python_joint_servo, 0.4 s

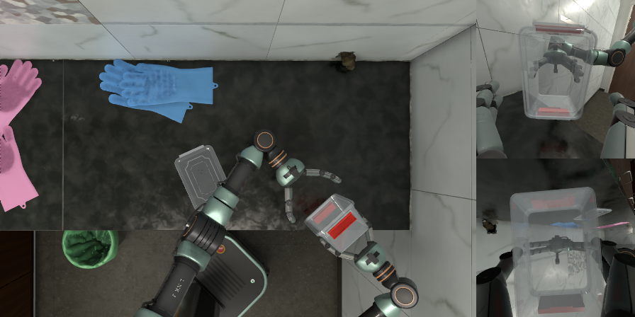R joints 36 -6 69 63 -91 -164, 607 32 173, 4 93 -37, -100 5 0, 109, tips 0 -61 147, 12 63 147, -12 66 148. L joints 47 13 34 97 -104 -11, 610 141 174, -5 -100 -1, -100 5 -2, 126, tips 0 89 136, 12 -88 138, -12 -88 138. Torso joints 759. Camera 524 397 1198, 1 -1 -100, 71 -71 1
right.servo_j([0.625, -0.111, 1.207, 1.094, -1.586, -2.865])
right.gripper.move(0.109)
right.move_thumb(0.000, -0.061, 0.147)
right.move_index(0.012, 0.063, 0.147)
right.move_middle(-0.012, 0.066, 0.148)
left.servo_j([0.813, 0.230, 0.588, 1.686, -1.809, -0.184])
left.gripper.move(0.126)
left.move_thumb(0.000, 0.089, 0.136)
left.move_index(0.012, -0.088, 0.138)
left.move_middle(-0.012, -0.088, 0.138)
torso.move(0.759)

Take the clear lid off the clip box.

right.servo_j([0.626, -0.111, 1.205, 1.095, -1.586, -2.866])
right.gripper.move(0.094)
right.move_thumb(0.000, -0.040, 0.148)
right.move_index(0.012, 0.037, 0.150)
right.move_middle(-0.012, 0.062, 0.149)
left.servo_j([0.767, 0.158, 0.689, 1.661, -1.742, -0.139])
left.move_thumb(0.000, 0.090, 0.137)
left.move_middle(-0.012, -0.089, 0.138)
